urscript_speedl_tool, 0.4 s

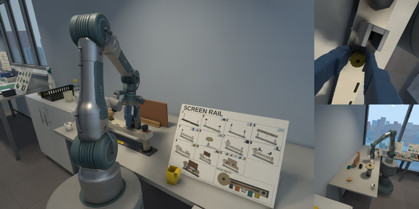R -179 450 980, -12 98 -16, -58 -20 -79, 32. Base. Camera 588, -2 34 94, 100 7 0

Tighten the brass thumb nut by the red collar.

speedl(in_tool([0.031, -0.014, -0.003, -0.01, 0.42, -2.11]), a=5)
rq_move(163)
set_base([0.000, 0.000, 0.000])
